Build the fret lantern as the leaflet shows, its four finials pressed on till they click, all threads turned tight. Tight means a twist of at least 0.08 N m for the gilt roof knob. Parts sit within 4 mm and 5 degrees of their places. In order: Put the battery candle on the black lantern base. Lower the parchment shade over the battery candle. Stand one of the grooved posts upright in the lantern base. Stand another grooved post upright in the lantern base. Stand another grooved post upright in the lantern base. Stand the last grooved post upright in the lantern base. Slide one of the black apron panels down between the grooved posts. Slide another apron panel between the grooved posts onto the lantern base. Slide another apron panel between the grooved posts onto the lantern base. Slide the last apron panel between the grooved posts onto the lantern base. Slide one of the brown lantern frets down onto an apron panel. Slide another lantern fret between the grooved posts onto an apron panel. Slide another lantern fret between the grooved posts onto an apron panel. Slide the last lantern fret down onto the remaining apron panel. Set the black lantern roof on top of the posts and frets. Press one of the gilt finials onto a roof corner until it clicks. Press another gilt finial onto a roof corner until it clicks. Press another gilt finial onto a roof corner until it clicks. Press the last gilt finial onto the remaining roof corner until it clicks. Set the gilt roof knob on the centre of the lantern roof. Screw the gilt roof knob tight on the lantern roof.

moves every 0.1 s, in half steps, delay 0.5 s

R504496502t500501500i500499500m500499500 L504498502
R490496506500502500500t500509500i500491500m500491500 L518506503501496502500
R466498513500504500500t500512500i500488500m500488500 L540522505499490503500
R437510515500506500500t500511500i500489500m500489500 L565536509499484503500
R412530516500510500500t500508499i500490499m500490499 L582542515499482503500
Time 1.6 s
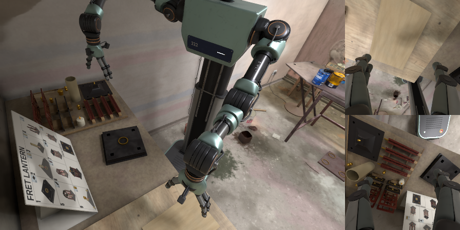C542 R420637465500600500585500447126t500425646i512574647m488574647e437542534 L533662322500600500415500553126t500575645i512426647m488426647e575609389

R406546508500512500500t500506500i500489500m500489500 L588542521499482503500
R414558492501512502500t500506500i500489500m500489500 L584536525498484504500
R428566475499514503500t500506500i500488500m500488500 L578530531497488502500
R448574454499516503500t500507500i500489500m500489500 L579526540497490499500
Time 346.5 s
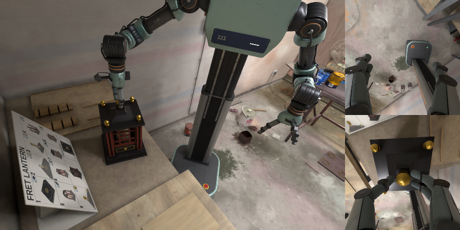C542 R460634406499600500462500593036t500473645i512526647m488525646e461595483 L640656398500600500403500525126t500575645i512426647m488426647e680615464

R502498503499380498500
R502498503500382500500
R502498503500380500500
R502498503500382500500
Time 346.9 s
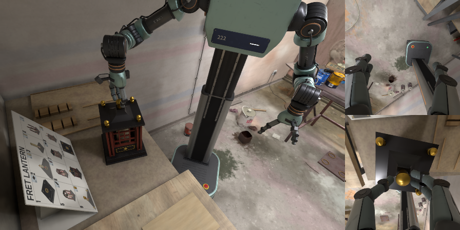C542 R460634406500600500436500577036t500473645i512526647m488525646e461595483 L640656398500600500403500525126t500575645i512426647m488426647e680615464

R502498503500384500500
R500498504500382500500
R500498504500380500500
R499498503500384500500
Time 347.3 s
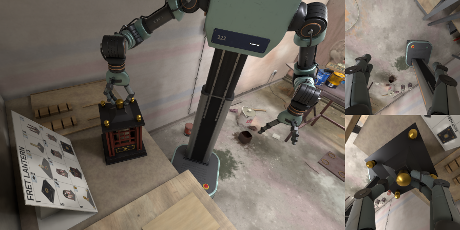C542 R461634406500600500400500501036t500473645i512526647m488525646e461595483 L640656398500600500403500525126t500575645i512426647m488426647e680615464

R499498503500384500500
R501498502499382498500
R501498502499382498500
R498498501500382500500
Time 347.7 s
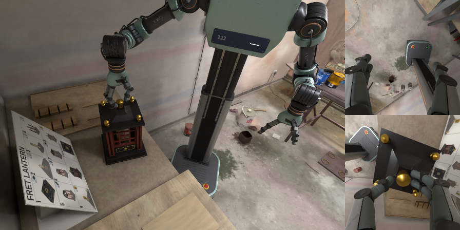C542 R460634407500600500435500424036t500473645i512526647m488525646e461595484 L640656398500600500403500525126t500575645i512426647m488426647e680615464

R498498501500384500500
R501496502500384500500
R503496501500386500500
R503498501500386500500
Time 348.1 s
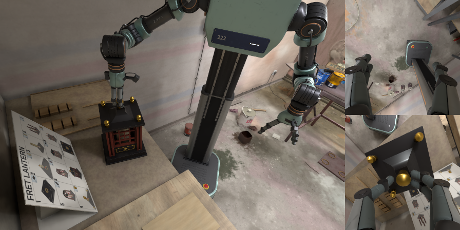C542 R460634407500600500516500401036t500473645i512526647m488525646e460594484 L640656398500600500403500525126t500575645i512426647m488426647e680615464

R502498499500382500500
R502498499499382498500
R503498501499380498500
R503498501498382501500
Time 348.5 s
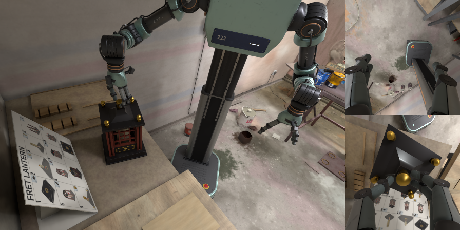C542 R460634407500600501586500448036t500473645i512526647m488525646e461594484 L640656398500600500403500525126t500575645i512426647m488426647e680615464

R503498501498382501500
R503498501500398500500
R504498502500422500500t500502500i500498500m500499500
R501498502500454500500t500505500i500495500m500496500
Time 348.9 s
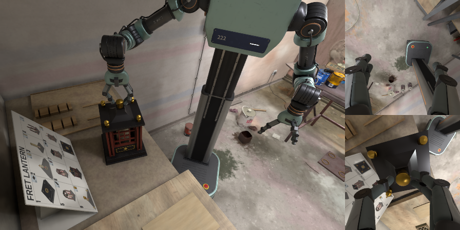C542 R460634406500600501595499530036t500473645i512526647m488525646e461595483 L640656398500600500403500525126t500575645i512426647m488426647e680615464

R501498502i500495500
R501498502500496500500t500505500i500495500m500496500
Rt500505500i500494500m500496500
Rt500505500i500499500m500496500
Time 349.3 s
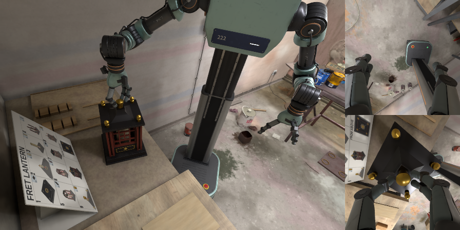C542 R460634406500600500543500590036t500473645i512526647m488525646e461596482 L640656398500600500403500525126t500575645i512426647m488426647e680615464

Rt500501500i500498499m500499500
Rt500507498i500493498m500496499
Rt500513495i500488496m500491497
Rt500512495i500489496
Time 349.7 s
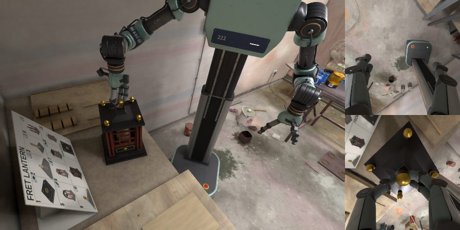C542 R460634406500600501523499597027t500478645i512522647m488522646e462596482 L640656398500600500403500525126t500575645i512426647m488426647e680615464

Rm500491497
R502496503500518500500i500489497
R502496503500542500500
R501498502498572501500t500512496
R501498502498598501500
R502496503500614500500
R500498504500618500500t500513495m500491497
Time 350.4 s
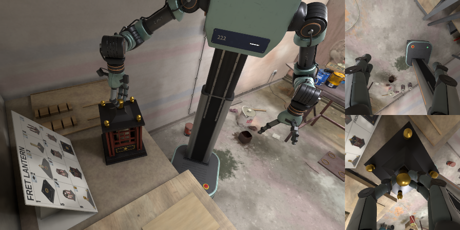C542 R460634406500600501524499597023t500480645i512520647m488520646e462596482 L640656398500600500403500525126t500575645i512426647m488426647e680615464

R499498503500620500500t500515495i500488496m500490497
R502498503500620500500t500516494i500486496m500489497
R502498503501618502500i500486495
R503498505501620502500
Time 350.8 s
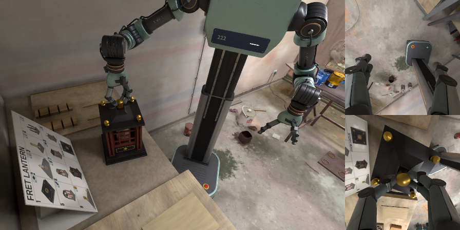C542 R460634406500600500574500567022t500480645i512519647m488519646e461595483 L640656398500600500403500525126t500575645i512426647m488426647e680615464

R504498502500620500500m500489496
R504498502500618500500
R502498503500616500500
R505498504500620500500
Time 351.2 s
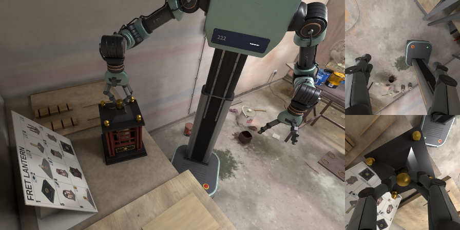C542 R460634406500600500599500487022t500480645i512519647m488519646e461594483 L640656398500600500403500525126t500575645i512426647m488426647e680615464

R504498502501620502500
R504498502501618502500
R504498502500620500500
R504498502500620500500
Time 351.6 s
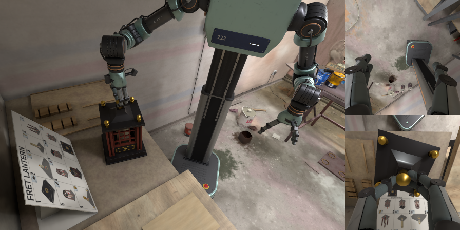C542 R460634407500600500554500416022t500480645i512519647m488519646e461595483 L640656398500600500403500525126t500575645i512426647m488426647e680615464

R503498501500618500500
R503498501501618502500
R503498501501618502500
R503498501500618500500
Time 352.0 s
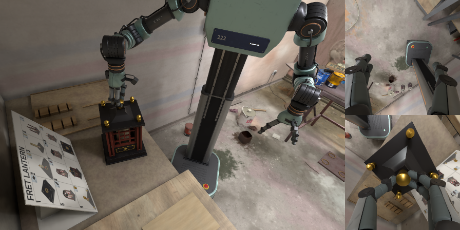C542 R460634407500600500470500405022t500480645i512519647m488519646e461595483 L640656398500600500403500525126t500575645i512426647m488426647e680615464

R503498501500620500500
R503498501500618500500
R500498500500618500500
R500498500501616502500
